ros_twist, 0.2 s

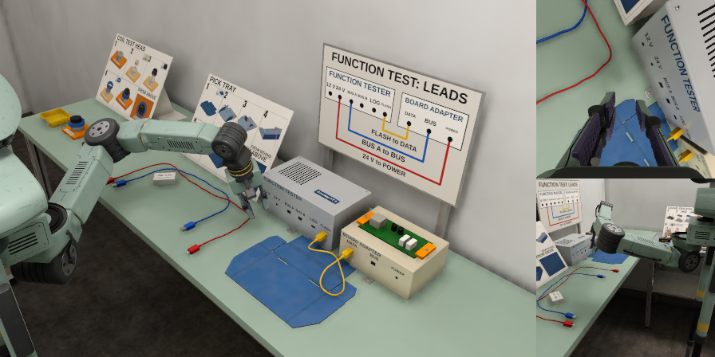R 747 -120 104, 34 0 -94, 82 -48 30, 31. Base. Camera -4 -968 909, 58 62 -53, 73 -68 0

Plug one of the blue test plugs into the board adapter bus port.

twist: {linear: {x: -0.059, y: 0.256, z: -0.004}, angular: {x: -0.40, y: -0.04, z: 1.17}}
gripper: {position: 0.031}
cmd_vel: {linear: {x: 0.000, y: 0.000}, angular: {z: 0.00}}
